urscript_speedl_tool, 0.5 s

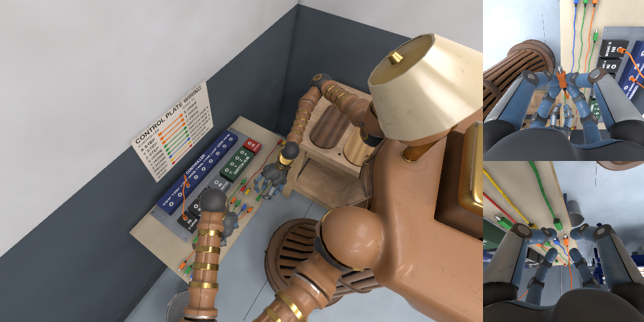R 105 1141 536, -38 87 -32, -2 -35 -94, 42, tips 0 -31 179, 31 0 179, 0 31 179, -31 0 179. L -90 922 269, -1 100 0, -99 -1 -17, 12, tips 0 17 176, 16 -6 175, 4 -15 176, -15 6 175. Base. Camera 1221, -1 84 54, 100 1 0

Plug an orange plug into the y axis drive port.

speedl(in_tool([0.000, -0.001, 0.000, 0.00, 0.00, 0.00]), a=5) # right
rq_move(200) # right
set_thumb([0.000, 0.000, 0.000]) # right
set_index([0.000, 0.000, 0.000]) # right
set_middle([0.000, 0.000, 0.000]) # right
set_ring([0.000, 0.000, 0.000]) # right
speedl(in_tool([-0.128, -0.141, -0.105, 0.00, 0.00, 0.00]), a=5) # left
rq_move(255) # left
set_thumb([0.000, 0.000, 0.000]) # left
set_index([0.000, 0.005, -0.002]) # left
set_middle([-0.002, 0.000, -0.001]) # left
set_ring([0.001, -0.007, -0.002]) # left
set_base([0.000, 0.000, 0.000])
